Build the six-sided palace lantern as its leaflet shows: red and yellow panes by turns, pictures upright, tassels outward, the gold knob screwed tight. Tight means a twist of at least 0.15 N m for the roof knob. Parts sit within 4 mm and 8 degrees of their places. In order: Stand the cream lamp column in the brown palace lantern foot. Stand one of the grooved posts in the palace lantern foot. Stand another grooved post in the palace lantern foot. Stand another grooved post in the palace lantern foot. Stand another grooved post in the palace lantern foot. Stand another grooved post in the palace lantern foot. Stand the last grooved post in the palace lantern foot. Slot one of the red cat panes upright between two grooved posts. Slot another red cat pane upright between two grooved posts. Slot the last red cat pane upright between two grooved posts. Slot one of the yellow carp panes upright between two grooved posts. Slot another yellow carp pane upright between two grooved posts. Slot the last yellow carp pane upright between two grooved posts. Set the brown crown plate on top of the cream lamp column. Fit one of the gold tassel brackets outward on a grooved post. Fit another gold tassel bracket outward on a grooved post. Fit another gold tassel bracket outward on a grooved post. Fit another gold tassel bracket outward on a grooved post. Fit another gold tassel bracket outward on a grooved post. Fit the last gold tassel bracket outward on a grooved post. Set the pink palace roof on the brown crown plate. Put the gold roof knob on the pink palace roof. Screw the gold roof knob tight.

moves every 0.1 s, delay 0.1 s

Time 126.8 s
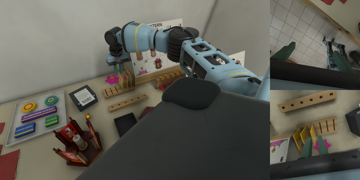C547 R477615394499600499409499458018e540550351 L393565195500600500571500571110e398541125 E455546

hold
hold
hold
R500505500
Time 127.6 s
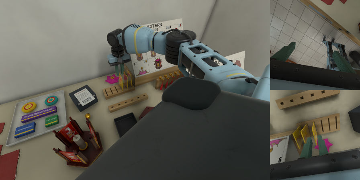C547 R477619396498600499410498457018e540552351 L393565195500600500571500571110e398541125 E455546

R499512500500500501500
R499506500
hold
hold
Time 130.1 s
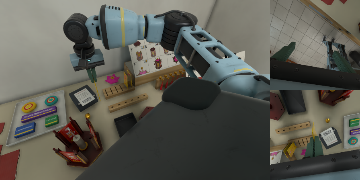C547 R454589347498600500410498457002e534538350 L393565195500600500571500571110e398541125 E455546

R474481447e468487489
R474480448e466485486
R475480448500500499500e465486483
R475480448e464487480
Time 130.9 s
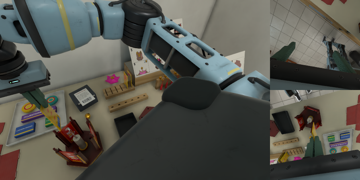C547 R431573301499600500410499457002e503528335 L393565195500600500571500571110e398541125 E455546

R490511478500500500500
R495516489
R498515497
R500509500
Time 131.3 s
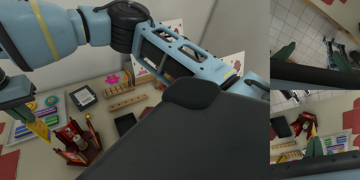C547 R428577293499600500410499457002e496528329 L393565195500600500571500571110e398541125 E455546

hold
R500500500
hold
R500501501
R501505501
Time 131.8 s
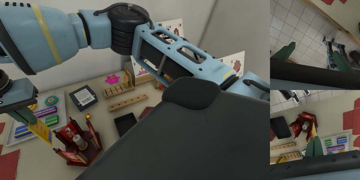C547 R427579293499600500410499457002e496529330 L393565195500600500571500571110e398541125 E455546

R502511500
R501515500
R500517500
R500515500
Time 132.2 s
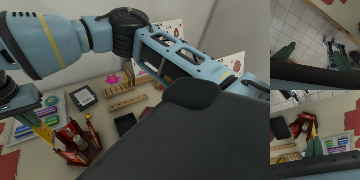C547 R428584293499600500409499457002e496532330 L393565195500600500571500571110e398541125 E455546

R500512500
R500509500
R500507500
hold
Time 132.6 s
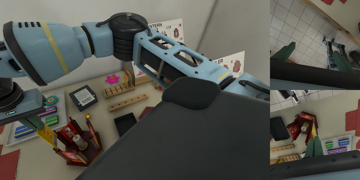C547 R428588293499600500409499457002e496535331 L393565195500600500571500571110e398541125 E455546

R500507500
hold
hold
R501503500
R501500500e500497500
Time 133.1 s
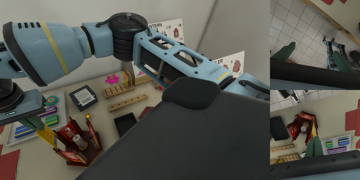C547 R428588293498600501410499457002e495535331 L393565195500600500571500571110e398541125 E455546

R500499501
hold
hold
hold
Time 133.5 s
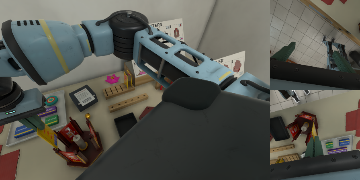C547 R428587293499600500410499457002e496534331 L393565195500600500571500571110e398541125 E455546

R499500499
hold
R500503499
R500506499
R500505500
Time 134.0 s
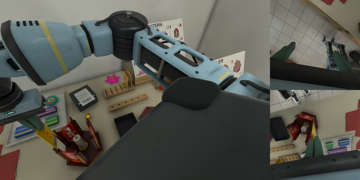C547 R428588293499600500410499457002e496534330 L393565195500600500571500571110e398541125 E455546

hold
hold
hold
R500506500
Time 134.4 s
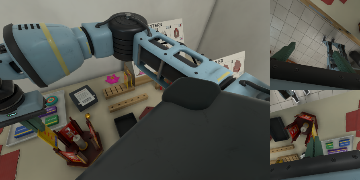C547 R428589292499600500410499457002e496535330 L393565195500600500571500571110e398541125 E455546

R500513500
R501521500
R500527500
R500530500
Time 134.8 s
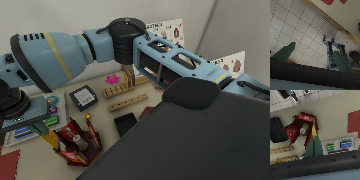C547 R428596292499600500410499457002e495538331 L393565195500600500571500571110e398541125 E455546

R500529500e499513500
R500529500e499512499
R500529500e499514499
R501527500
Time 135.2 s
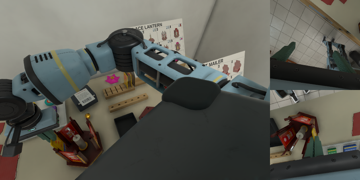C547 R428609293499600500410499457002e495544331 L393565195500600500571500571110e398541125 E455546

R501524500
R500516501
R500510500
R500505500
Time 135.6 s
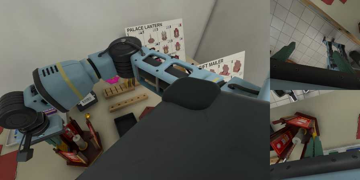C547 R428618293499600500410499457002e495550330 L393565195500600500571500571110e398541125 E455546

hold
hold
R500501500500500500516
hold
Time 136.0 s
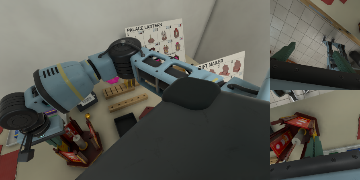C547 R428619293499600500410499457003e495550330 L393565195500600500571500571110e398541125 E455546

hold
hold
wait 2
R500493500
R500485501
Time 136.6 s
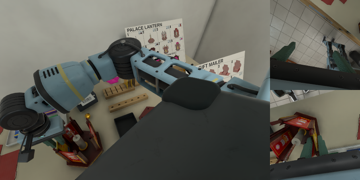C547 R428619293499600500410499457018e495551330 L393565195500600500571500571110e398541125 E455546

R501476503
R503470506
R509472517e513482511
R516481529e522486517
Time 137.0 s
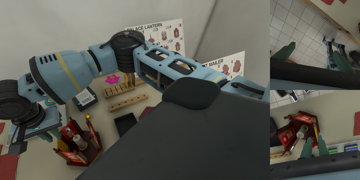C547 R429608295499600500410499457018e496546332 L393565195500600500571500571110e398541125 E455546

R523493541e531495522
R527502550e538501524
R529506555e541503523
R529507555e541503520
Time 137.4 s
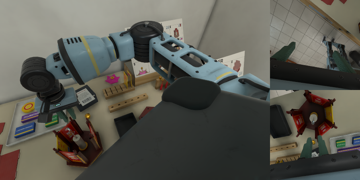C547 R439605314499600500410499457018e509543341 L393565195500600500571500571110e398541125 E455546

R529507555e539503516
R529506555e538503513
R529506555e535502510
R530508555e532503508
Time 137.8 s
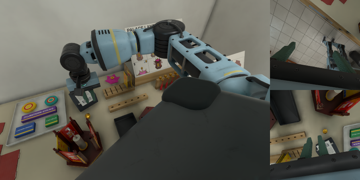C547 R452608339499600500410499457018e527544349 L393565195500600500571500571110e398541125 E455546

R529506555e529503506
R529506555e525504504
R529506555e522503502
R529507555e517503501
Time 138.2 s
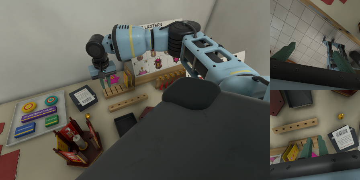C547 R465611364499600500410499457018e540545351 L393565195500600500571500571110e398541125 E455546

R529507555e512504501
R528506554e507505501
R526505549e502505501
R522505542e498504500
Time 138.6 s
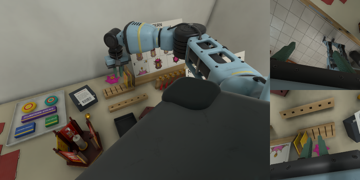C547 R478614388500600500410499457018e546547352 L393565195500600500571500571110e398541125 E455546

R515503531
R509502519
R504501508
hold
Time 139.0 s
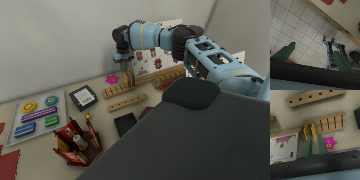C547 R485615399499600500410499457018e544549352 L393565195500600500571500571110e398541125 E455546

hold
R500505500500500501500
R501510501499500502500
R502515501
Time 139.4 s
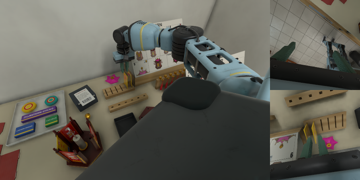C547 R485617400498600500410499457018e545549352 L393565195500600500571500571110e398541125 E455546

R501517500499501501500
R500516500
R500512500500500501500
R499506500
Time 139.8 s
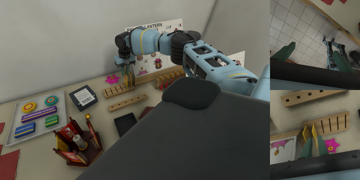C547 R485623400497600499409497458018e544553351 L393565195500600500571500571110e398541125 E455546

R500502500
hold
R500500500500500500482
hold
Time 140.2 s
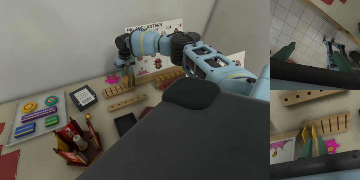C547 R485625400497600499409496458016e544554351 L393565195500600500571500571110e398541125 E455546

hold
hold
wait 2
R500493500
R500486500
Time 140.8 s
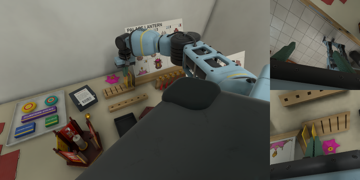C547 R485625400497600499409496458002e544554351 L393565195500600500571500571110e398541125 E455546

R500477499
R500471496500501500500e506484502
R496466486500504500500
R493465473500507499500
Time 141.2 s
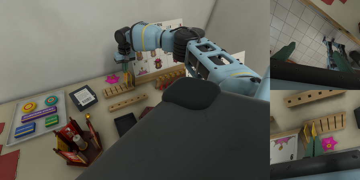C547 R485615399496600499409496458002e547549352 L393565195500600500571500571110e398541125 E455546

R489471460500511499500
R485477450499514499500
R484482445499515499500e507489499
R484482444500515500500e501488500
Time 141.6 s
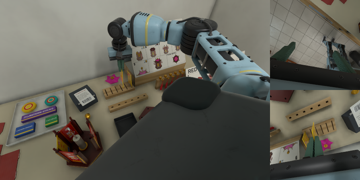C547 R480602383497600500404497473002e552543352 L393565195500600500571500571110e398541125 E455546

R484482443499516500500e496491500
R484483443499516499500e491492500
R483482444499515499500e486489499
R484483444499515499500e481488498
